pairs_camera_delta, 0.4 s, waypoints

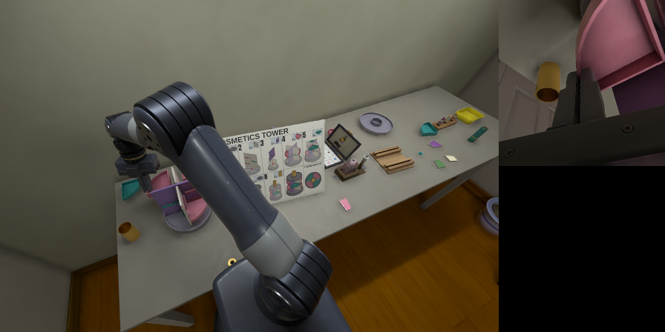R -340 74 706, 2 82 57, 100 -5 4, 2. Base. Camera 760, 0 -62 -78

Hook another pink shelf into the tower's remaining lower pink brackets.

position x=+5 y=+29 z=+34 rotation rx=+0.2 ry=-0.1 rz=+0.1 grip=-2 | base forward=+0 left=+0 turn_left=+0.0
